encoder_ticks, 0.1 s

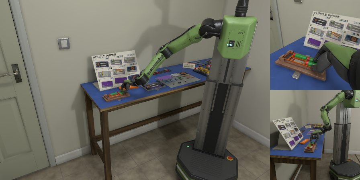R joints -22 54 72 -69 145, 234 -713 44, 22 -43 -88, -59 -77 24, 9, tips 15 30 124, 16 62 126, 7 45 63, -10 43 56. Torso joints 816. Base. Camera 1447 -67 722, -82 -37 -44, -41 91 1
1803,2665,2863,1258,3701,9,15,30,124,16,62,126,7,45,63,-10,43,56,816,0,0,2048

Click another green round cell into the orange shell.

1803,2665,2863,1257,3701,11,15,29,124,15,65,126,6,44,70,-10,42,62,816,0,0,2048
